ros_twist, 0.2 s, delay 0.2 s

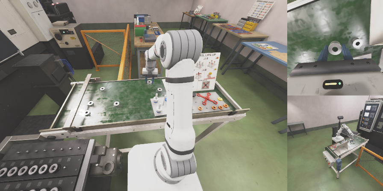R 604 34 83, 0 -1 -100, -17 -99 1, 40. Base. Head -6 48. Camera 3 143 597, 66 -7 -74, -10 -100 0

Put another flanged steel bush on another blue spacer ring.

twist: {linear: {x: -0.163, y: -0.126, z: 0.081}, angular: {x: 0.00, y: 0.00, z: 0.00}}
gripper: {position: 0.030}
cmd_vel: {linear: {x: 0.000, y: 0.000}, angular: {z: 0.00}}
head: {pan: 0.00, tilt: 0.00}
